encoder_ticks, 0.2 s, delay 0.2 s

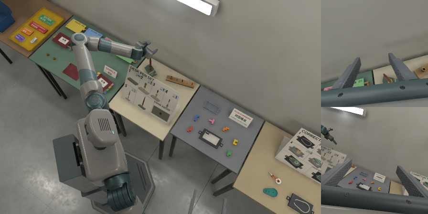R joints 11 37 46 126 -69 86 -29, 457 -368 496, 58 81 -7, 81 -57 12, 128. L joints 92 95 -106 122 -150 70 -108, 511 690 296, 54 56 -63, 56 -80 -23, 80. Torso joints 801. Base. Camera 175 -392 1738, 16 39 -91, 95 -32 2
2178,2464,2570,3487,1265,3025,1719,128,3100,3133,848,3438,343,2848,814,80,801,0,0,2048

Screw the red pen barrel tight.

2178,2463,2570,3487,1265,3025,1719,128,3091,3136,840,3455,284,2854,847,80,801,0,0,2048
